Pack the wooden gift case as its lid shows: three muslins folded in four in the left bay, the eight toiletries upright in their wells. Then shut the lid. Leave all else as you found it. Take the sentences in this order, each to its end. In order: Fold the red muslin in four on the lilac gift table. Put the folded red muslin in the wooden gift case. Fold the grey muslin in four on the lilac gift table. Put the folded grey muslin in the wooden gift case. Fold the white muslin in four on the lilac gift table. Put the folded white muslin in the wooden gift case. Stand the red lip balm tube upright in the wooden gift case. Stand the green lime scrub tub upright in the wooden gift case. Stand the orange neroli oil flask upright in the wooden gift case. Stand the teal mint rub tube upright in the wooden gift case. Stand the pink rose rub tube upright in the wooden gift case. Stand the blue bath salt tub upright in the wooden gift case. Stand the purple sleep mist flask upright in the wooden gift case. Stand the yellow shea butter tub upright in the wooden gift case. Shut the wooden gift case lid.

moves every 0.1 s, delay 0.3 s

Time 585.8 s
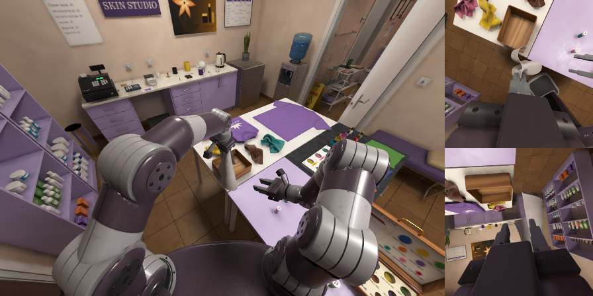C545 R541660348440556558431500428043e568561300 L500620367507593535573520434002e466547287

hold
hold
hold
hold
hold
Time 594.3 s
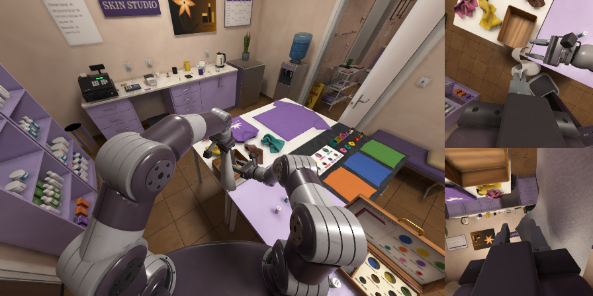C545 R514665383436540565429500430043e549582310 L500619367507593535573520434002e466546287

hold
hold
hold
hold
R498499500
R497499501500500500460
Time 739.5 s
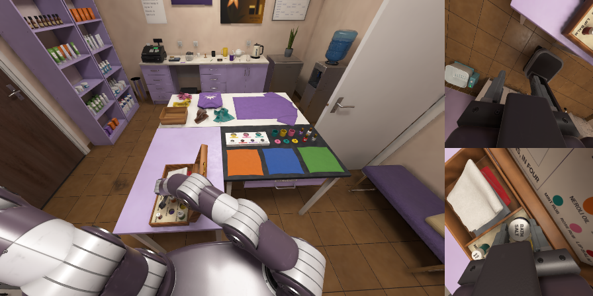C545 R444697356515591539593500464045e480601305 L383669277500600500593500537056e413549268

R501503499
R501503499
hold
R501499499
hold
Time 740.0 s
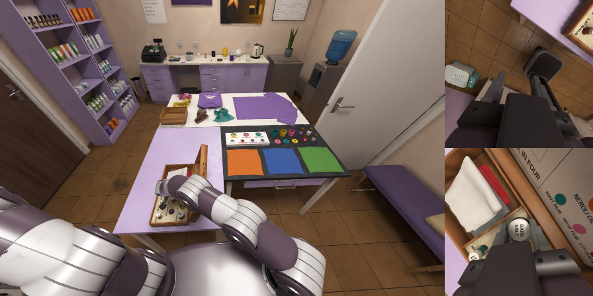C545 R443698357515591539593500464045e479602306 L382669277500600500593500537056e413549268

hold
hold
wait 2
R501499499500500500511
hold
hold
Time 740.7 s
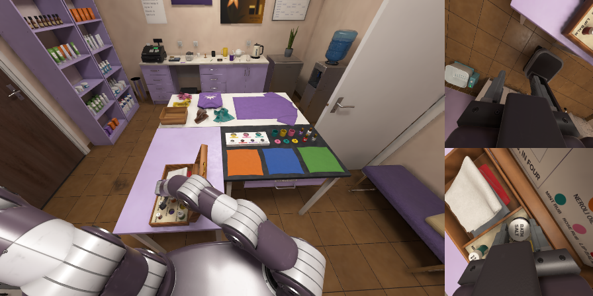C545 R443698356515591539593500464045e480602305 L383669277500600500593500537056e413549268

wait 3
R501498500
R501495500
R501491499
R502486499
R501483499
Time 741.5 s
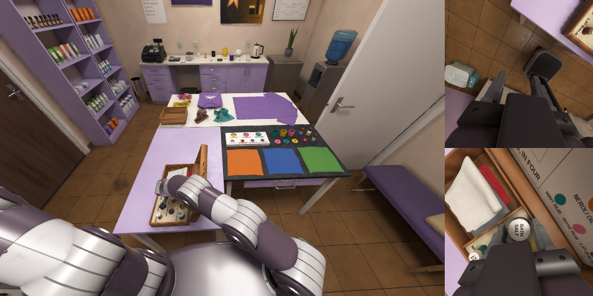C545 R443697357515591539593500464056e480602305 L383669277500600500593500537056e413549268

R501482499
R501481499500498500500
R500480498500494500500
R501479494500490500500
R501478489500488500500
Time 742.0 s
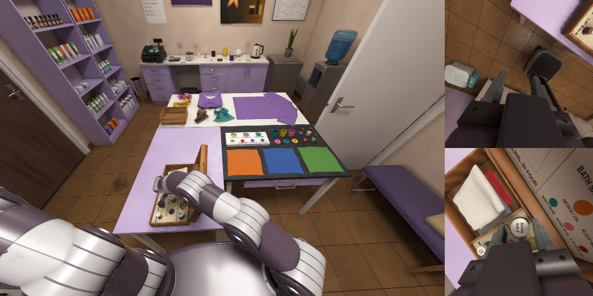C545 R444688356514591540594500466056e481594304 L383669277500600500593500537056e413549268

R501478485500487500497
R501478482499487500500
R502478480499487499500
R503478479499487499500
R502479478499487500500
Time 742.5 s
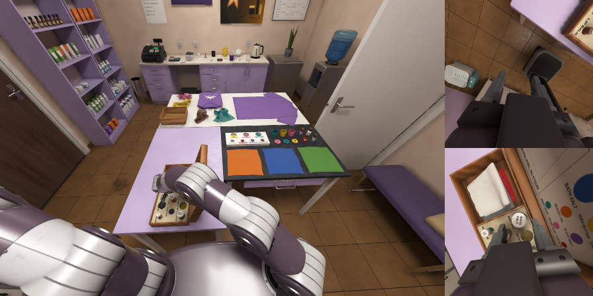C545 R443678350505591542599501487053e485580300 L383669277500600500593500537056e413549268

R502479478499487500500
R502480480499487500500
R502481483500487500500
R502482486500487499500
R503483488499487499500
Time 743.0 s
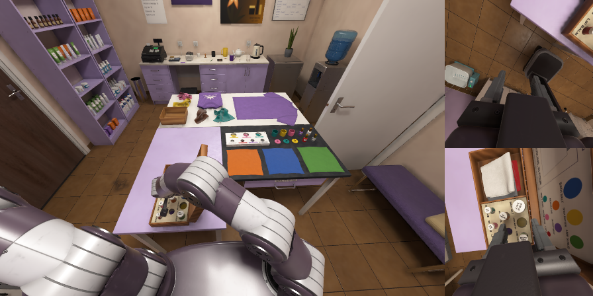C545 R444665338493591541599500515053e491566292 L382669277500600500593500537056e413549269

R506483489499487500500
R508483489499487500500
R511483489500487500497
R513483490500487500500
R515484491499487499500
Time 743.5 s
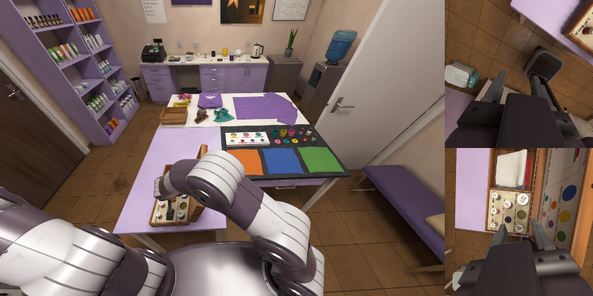C545 R446657332485591538593500538053e499556288 L382669277500600500593500537056e413549268

R516484492499487499500
R517486493500487500500
R519488494500487500500
R519489495499487499500
R520491496499487499500
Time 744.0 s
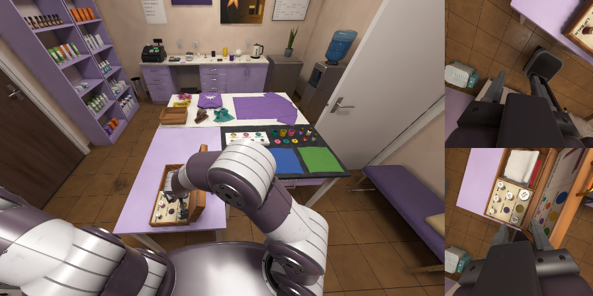C545 R454648328476591533580500560050e510547284 L382669277500600500593500537056e413549268

R520494498500487499500
R520496499500487499500
R522498502500487499500
R526500506500486499500
R530502509499486499500
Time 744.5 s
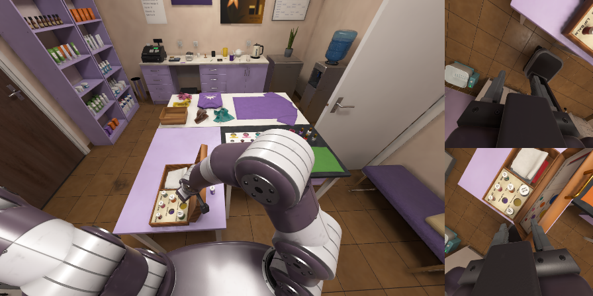C545 R464645326469592525563500578050e520541283 L382669277500600500593500537056e413549268

R533503512499486499500
R533504514500486499500
R532505516500487499500
R528506517500487499500
R523507517501487499500
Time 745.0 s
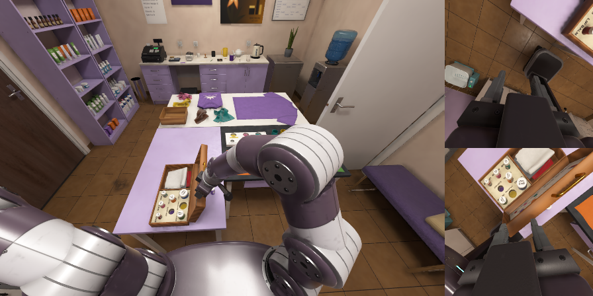C545 R481646332464592514538501592050e528541286 L382669277500600500593500537056e413549268

R518510518500489499500
R514514520500492499500
R511520523501494499500
R509526525501495499500
R507531526500496500500
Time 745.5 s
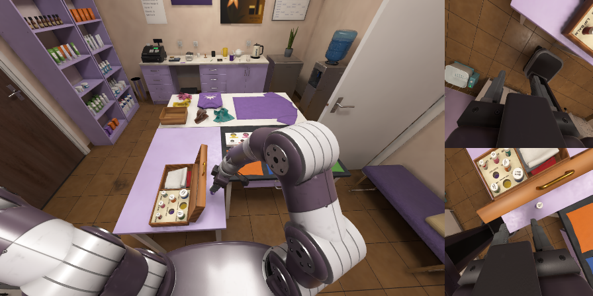C545 R491652343462592507519501598050e531546296 L382669277500600500593500537056e413549268

R505535526500496500500
R503535524501497500500
R501534520501497500500
R498533516
R495534514501499500500
